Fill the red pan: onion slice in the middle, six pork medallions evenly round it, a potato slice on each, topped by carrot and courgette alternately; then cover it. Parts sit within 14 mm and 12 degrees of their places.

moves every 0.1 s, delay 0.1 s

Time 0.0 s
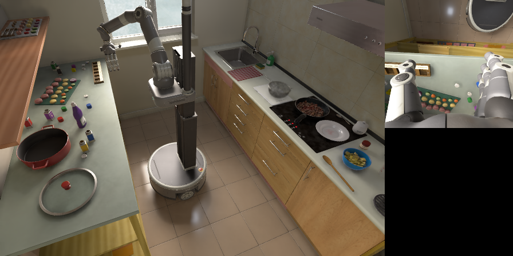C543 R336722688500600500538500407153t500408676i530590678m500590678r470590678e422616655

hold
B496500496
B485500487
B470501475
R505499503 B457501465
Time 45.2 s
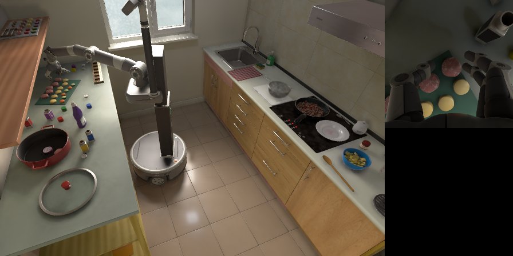C543 R189761703465591521551500586065t500455676i530543678m500543678r470625657e309691666

R509497503499500498500
R504507502499500497500
R500514500
R500513500
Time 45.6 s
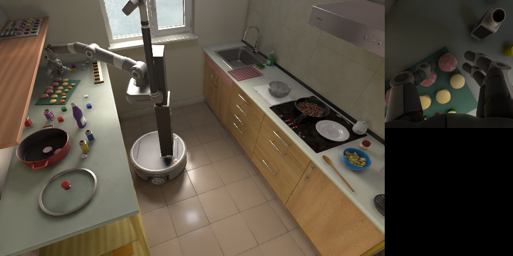C543 R192760704467593519551500586065t500455676i530543678m500543678r470625657e310687667

R501507500500500499500
hold
R499501500
hold
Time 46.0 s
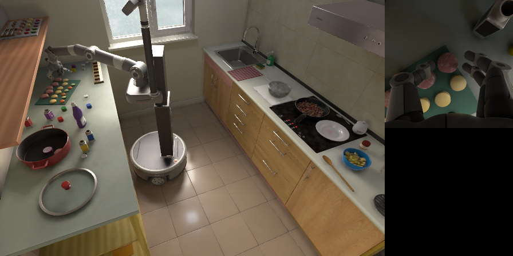C543 R192764704469593519551500586065t500455676i530543678m500543678r470625657e310691667

hold
R500507500
R500514500
R499515500
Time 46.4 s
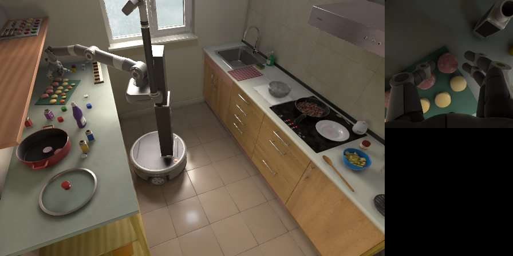C543 R192764704469593519551500586065t500455676i530543678m500543678r470625657e309691667

R499512500
hold
R500501500
hold
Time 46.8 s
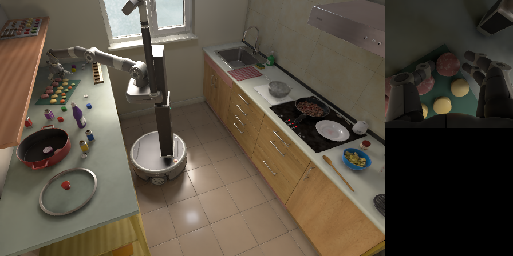C543 R192770704469593519551500586065t500455676i530543678m500543678r470625657e309694667

hold
Rt500504500i500496500m500496500
Rt500512500i500488500m500488500
Rt500503500i500498500m500498500r500499501
Rt500502500i500498500m500498500r500500499
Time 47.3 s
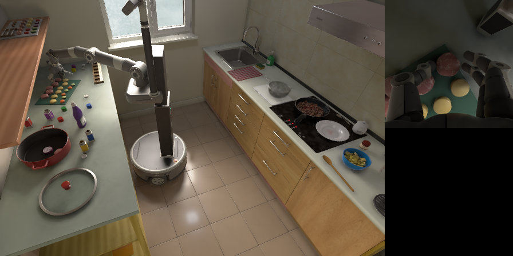C543 R192770704469593519551500586058t500458676i530539678m500539678r470625657e309694667

Rt500501500i500499500m500499500
Rt500505499i500495499m500495499r500498501
Rt500507499i500494499m500494499r500495504
Rt500506499r500494505
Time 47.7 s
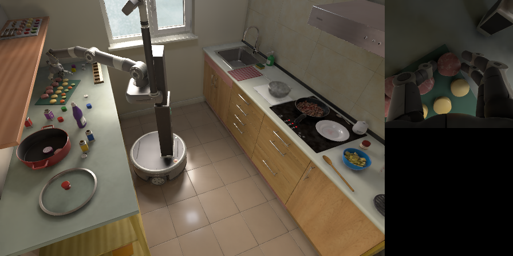C543 R192770704469593519551500586054t500461676i530536678m500537678r470623657e309694667

Rr500493506
R500498500i500498500m500494499r500492506
R500495500m500493499r500492506
R501489500500498501500t500505499r500492505
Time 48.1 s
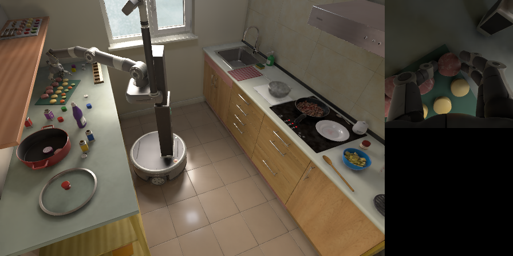C543 R192769704469593519551500586051t500463676i530532677m500537678r470616664e309694667

R501485499499496502500r500492505
R504485494498495503500r500492505
R508487487497493503500e515462508
R515484475497490502500r500494504e521454506
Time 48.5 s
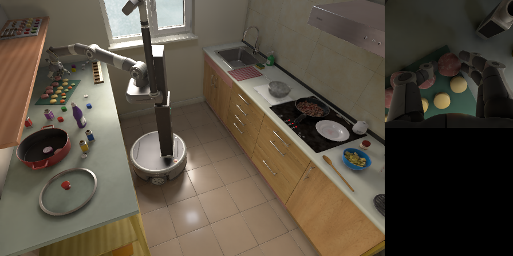C543 R193764703465592516547502588051t500463676i530531677m500537678r470606670e311685668

R521481466498488502500e524450502
R524482459498487501500
R524485455499486500500
R523488454500485499500
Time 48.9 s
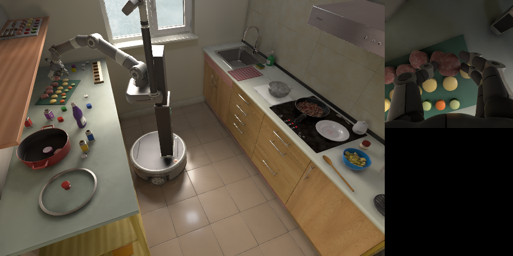C543 R200757689460592506530507595051t500463676i530531677m500537678r470601674e321665670

R523490453500485499500
R523491452500486499500
R523492453500486499500
R522492452500486499500
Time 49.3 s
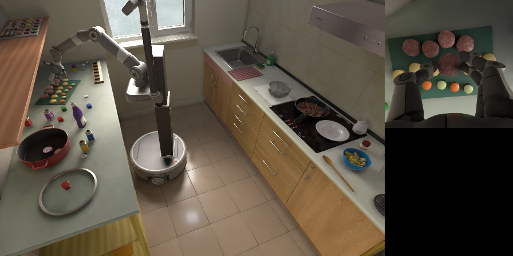C543 R211752668460592498508506599051t500463676i530531677m500537678r470600674e330651666

R522493452501486499500e514485494
R522494452501486500500
R522494452500486500500
R522494452501486500500
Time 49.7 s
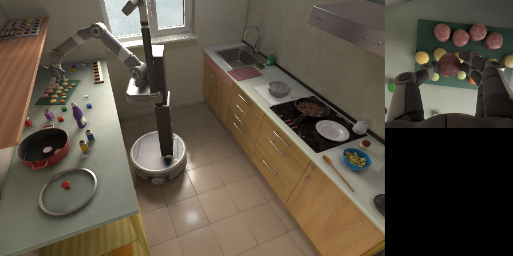C543 R220749646461592491487504599051t500463676i530531677m500537678r470600674e336644662

R521495451501486500500
R521495451501486500500
R520495452501486501500
R520495451500486501500
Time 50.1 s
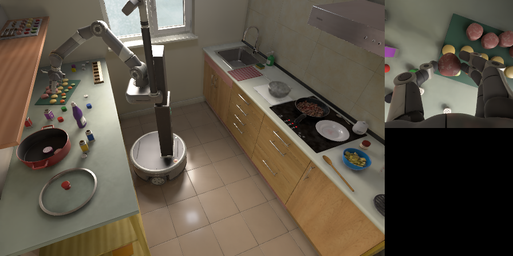C543 R230747624463592485466502594051t500463676i530531677m500537678r470600674e341639657

R520497451500486501500e504496493
R519497450501486501500e502497492
R519497450501486502500
R519497450500486502500
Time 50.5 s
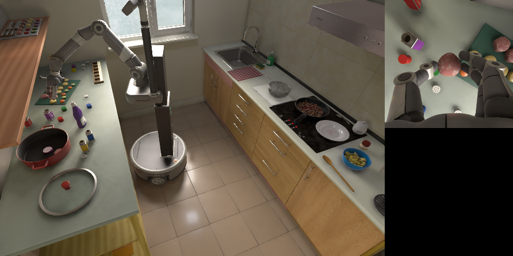C543 R239745602465591478446500584051t500463676i530531677m500537678r470600674e343636652

R519498450500486502500
R517499451500486503500
R517499450500486503500
R517499449500487503500
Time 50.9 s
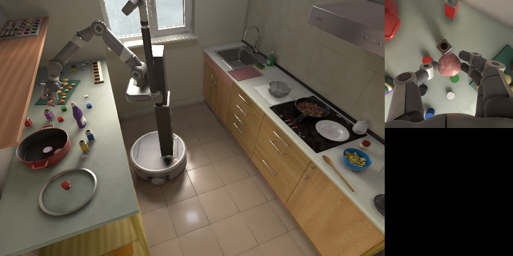C543 R248744577467590471428496569051t500463676i530531677m500537678r470600674e343636645

R517499449500487503500e494505486
R516500449500486504500e492506486
R515501450500486504500e492507484
R516501449500487504500e492508482
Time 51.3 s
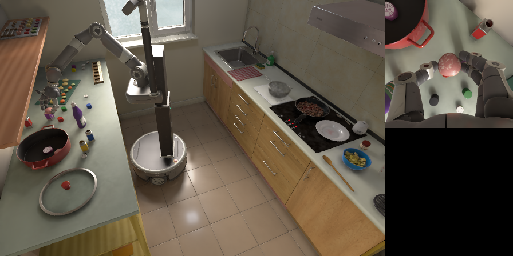C543 R254744557469589466417492555051t500463676i530531677m500537678r470600674e341638640

R515501449500487504500
R515501449499487505500
R514501449499487505500
R515502449500487504500
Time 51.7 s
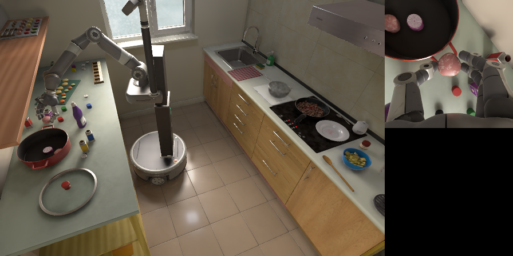C543 R261745534471587460408486537051t500463676i530531677m500537678r470600674e337642631

R514502449500487505500
R514502450499487505500
R514501449499488504500
R514501449498492501500
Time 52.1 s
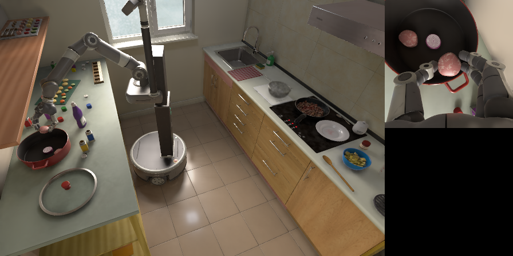C543 R267746511474585454404480517051t500463676i530531677m500537678r470600674e334648619

R514502449496496498500e492522473
R513502449496498496500e492526472
R513501450497498494500e493530469
R512501454498498493500e495531470
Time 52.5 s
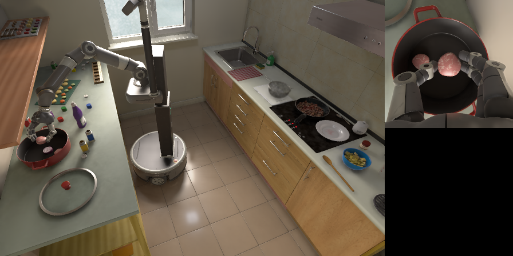C543 R273747488480584449402482510051t500463676i530531677m500537678r470600674e331658606

R509502462498499494500e497529472
R505502476498499496500
R503501488499499497500
R501499496
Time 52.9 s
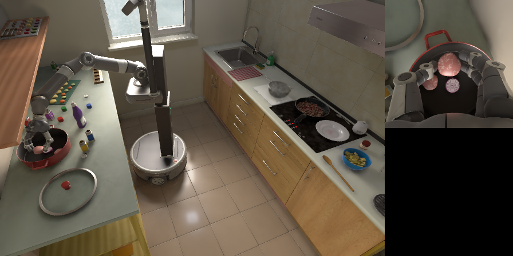C543 R278748470490584447401492507051t500463676i530531677m500537678r470600674e329672593

R500499499
hold
hold
R500505500502500499500
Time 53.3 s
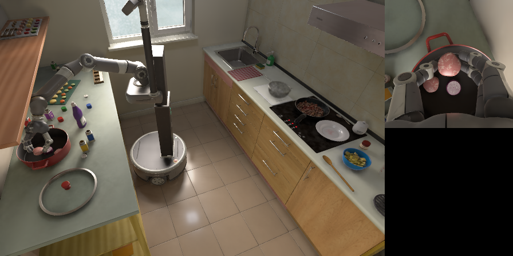C543 R278748470490584447400493507051t500463676i530531677m500537678r470600674e329672593

R499511500505500498500
R499520499509499497500
R499526499512499496500
R501530499511499496500
